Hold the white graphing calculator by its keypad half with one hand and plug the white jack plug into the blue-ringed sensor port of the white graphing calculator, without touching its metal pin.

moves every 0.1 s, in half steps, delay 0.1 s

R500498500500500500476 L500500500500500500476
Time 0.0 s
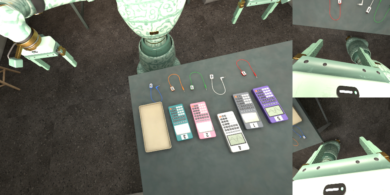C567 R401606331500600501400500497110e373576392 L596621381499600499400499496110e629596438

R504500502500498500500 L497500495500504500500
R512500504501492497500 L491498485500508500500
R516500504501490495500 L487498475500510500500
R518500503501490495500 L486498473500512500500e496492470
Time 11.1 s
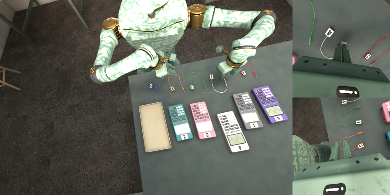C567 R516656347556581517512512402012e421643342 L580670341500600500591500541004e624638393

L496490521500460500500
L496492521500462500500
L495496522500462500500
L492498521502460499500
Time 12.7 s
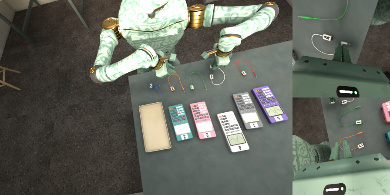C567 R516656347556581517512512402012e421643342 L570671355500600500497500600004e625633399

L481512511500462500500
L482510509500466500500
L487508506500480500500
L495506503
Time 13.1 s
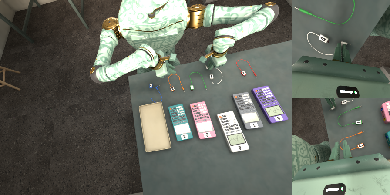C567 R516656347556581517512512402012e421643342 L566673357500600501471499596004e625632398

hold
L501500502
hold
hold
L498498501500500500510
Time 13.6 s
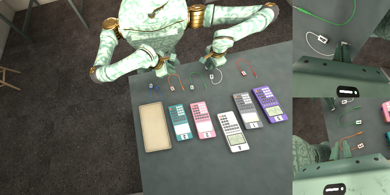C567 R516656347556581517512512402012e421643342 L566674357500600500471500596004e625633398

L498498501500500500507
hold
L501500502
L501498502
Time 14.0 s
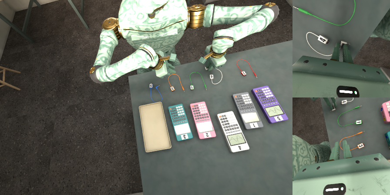C567 R516656347556581517512512402012e421643342 L566674357500600501471499596011e625632397

L501488502
L498474501
L500464500
L500462500
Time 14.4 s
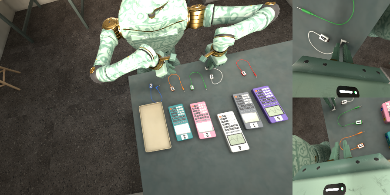C567 R516656347556581517512512402012e421643342 L566671357500600500471499596011e624631397

L500476500
hold
L499498503
hold
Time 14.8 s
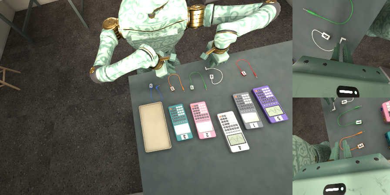C567 R516656347556581517512512402012e421643342 L566667357500600500471499596011e624629397

L501498497500498500515
L503496482500484500500
L505492462499468498516
L505488443497462499500e485482474
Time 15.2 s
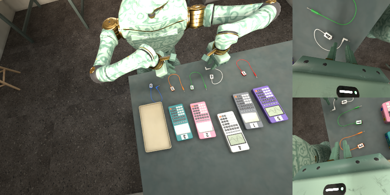C567 R516656347556581517512512402012e421643342 L567666355500600501463499593040e624629396

R501498502 L507486430497460499516e478476467
R516500504498500497500 L508484425500460500500
R533502508497498495500 L509484422500460500515
R549502512497498495500 L510484424497462499500
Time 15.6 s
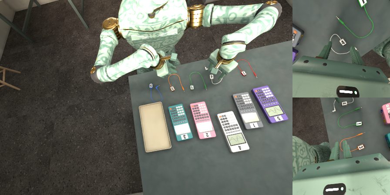C567 R518656347557581517513511401012e422643342 L568663340500600501438499578071e619624390

R559502513494498494500 L510484424497462499516
R565504515494498494500 L509488422497460499500
R565504515496498493500 L508492420497460499500
R565504515496498493500 L509496422497460499500
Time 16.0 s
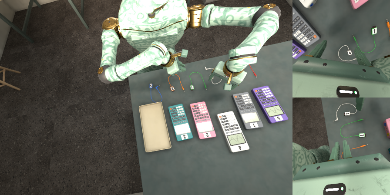C567 R531657350559579515515508401012e431644341 L570661323500600501418499557089e613621381

R565504515496500493500 L509500422496462498500
R565506515496500493500 L509504422496462498500
R564508513494498494500 L509506422497460499500
R562514514494498494500 L509510422497460499500
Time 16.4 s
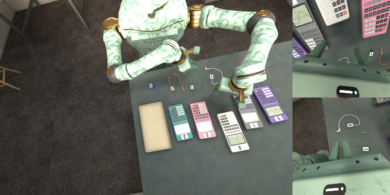C567 R545658352563577514516504401012e443645342 L572661306500600501405500531089e604619371

R559522513494500494500 L507510423497462499500
R553534510496500493500 L508508420497462499500
R546540507 L507508423496460498500
R535536507 L507506438496460498500
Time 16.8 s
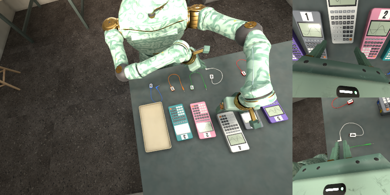C567 R557664355565575512517501402012e452647344 L574663289499600501400499503089e591621360

R525526506 L505502455496464498500e432524464
R512514504 L503500477497478499500
hold
hold
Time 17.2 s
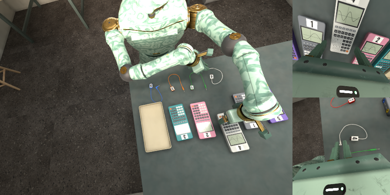C567 R562669356566575512517500401012e457651346 L575664281500600500402500482089e576625352

hold
hold
hold
L500498500500498500500
R499496503
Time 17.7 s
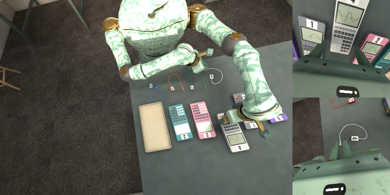C567 R562669356566574512517500401012e457651346 L575664281500600500402500482089e577625352

hold
L499498503
hold
hold
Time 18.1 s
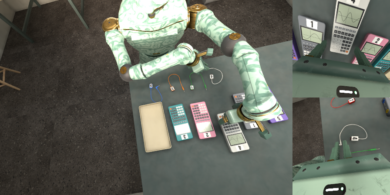C567 R562669356566574512517500401012e457651346 L575664281500600500402500481089e576625352

hold
R504500502 L499502503
R508502505 L498506504
R509504507 L498508504
R507504508 L497508502
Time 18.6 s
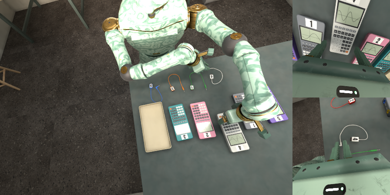C567 R563669356566574512517500401012e457651346 L574666282500600500402500481089e577625353

R509504507499498498500 L498508504
R509504507 L498508504
R509506507 L499508503
R508506505 L498508501
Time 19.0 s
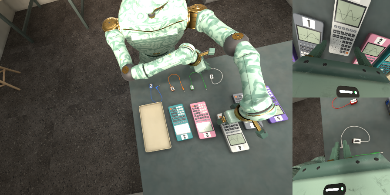C567 R565671357566574512518500402012e459652347 L574668282500600500402500481089e579626353

R507506503 L498508501
R507506503 L499508503
R508506505 L501508502
R508506505 L501508502
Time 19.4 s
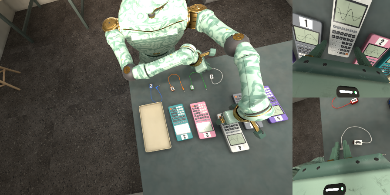C567 R566672358566574512518500402012e460653347 L574670282500600500402500481089e580627353

R507506503 L498508501
R505506501 L498508501
R507506500 L501508502
R508506502 L501508502
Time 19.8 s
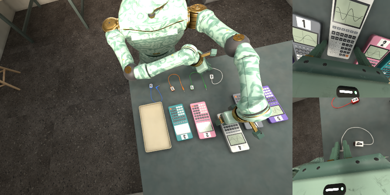C567 R568674358566574512518500402012e461653348 L574672282500600500402500481089e581628353

R507506503
R505506504 L498500501
R499498503
hold
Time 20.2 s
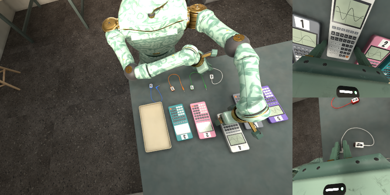C567 R568674358566574512518499402012e462654349 L574673282500600500402500481089e581628353

hold
hold
hold
L501498502
R498500501
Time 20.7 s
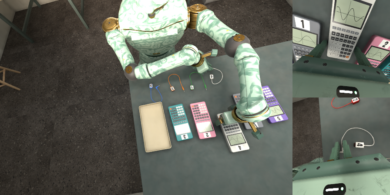C567 R568674358566574512518500402012e462654348 L574673282500600500402500481089e581628353

R490500499
R485500498 L498498501
R487500498
hold
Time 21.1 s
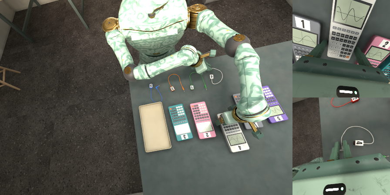C567 R567674358567574512518500402012e461654348 L574673282500600500402500481089e582628353

hold
R498500501499500503488 L498498501500500500471
hold
hold
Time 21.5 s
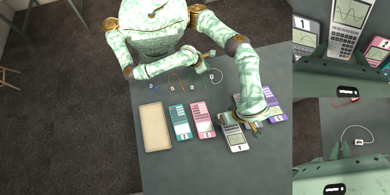C567 R566674358566574512518500402005e460654348 L574673282500600500402500481075e581628353

hold
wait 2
R499474503499492494500 L500486507
R499446503500484488500 L498474513
R490422499499478482500 L497458518
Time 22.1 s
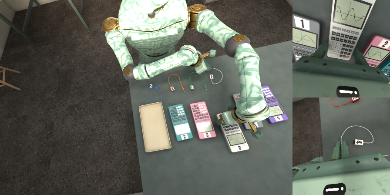C567 R566673358567573513520499402004e460654348 L574673282500600500402500481076e582628354

R480410494497474479500 L495452522498500501500
R464412482496472474500 L491452524496496512500
R453422472497474472500 L489454528490494522500
R457440475497476472500 L489458532487494529500
